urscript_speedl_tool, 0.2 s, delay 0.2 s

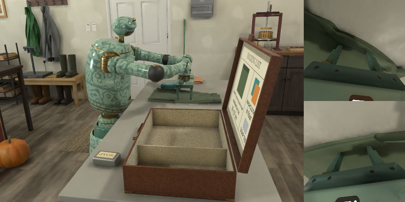R 193 518 1623, 1 100 6, -99 0 13, 72. L 224 519 1807, -2 100 -4, 99 1 -15, 72. Base. Camera 546, -1 31 95, 100 4 0

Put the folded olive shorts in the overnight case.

speedl(in_tool([0.001, -0.002, 0.027, 0.01, 0.02, 0.00]), a=5) # right
rq_move(87) # right
speedl(in_tool([0.002, 0.002, 0.020, 0.00, 0.00, 0.00]), a=5) # left
rq_move(89) # left
set_base([0.000, 0.000, 0.00])
